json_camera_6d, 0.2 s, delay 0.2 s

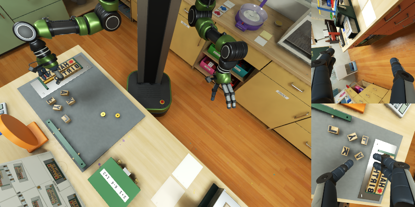R -528 -125 764, -35 56 75, -89 -46 -8, 46, tips 0 -32 146, 12 31 147, -12 31 147. L 315 -10 722, 8 96 26, -19 -24 95, 126, tips 0 75 145, 12 -74 147, -12 -74 147. Base. Camera 869, 10 -41 -91
{"right": {"position": [-0.528, -0.125, 0.764], "rotation": [-0.297, 0.691, -0.658, -0.887, -0.455, -0.077], "gripper": 0.046, "thumb": [0.000, -0.032, 0.146], "index": [0.012, 0.031, 0.147], "middle": [-0.012, 0.031, 0.147]}, "left": {"position": [0.315, -0.010, 0.722], "rotation": [-0.979, 0.130, -0.160, -0.187, -0.244, 0.952], "gripper": 0.126, "thumb": [0.000, 0.075, 0.145], "index": [0.012, -0.074, 0.147], "middle": [-0.012, -0.074, 0.147]}, "base": [0.000, 0.000, 0.000]}

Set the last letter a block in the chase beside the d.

{"right": {"position": [-0.536, -0.095, 0.826], "rotation": [-0.081, 0.861, -0.502, -0.980, -0.160, -0.115], "gripper": 0.046, "thumb": [0.000, -0.031, 0.145], "index": [0.012, 0.031, 0.147], "middle": [-0.012, 0.031, 0.146]}, "left": {"position": [0.315, -0.010, 0.722], "rotation": [-0.979, 0.130, -0.159, -0.187, -0.243, 0.952], "gripper": 0.126, "thumb": [0.000, 0.075, 0.145], "index": [0.012, -0.074, 0.147], "middle": [-0.012, -0.074, 0.147]}, "base": [0.000, 0.000, 0.000]}
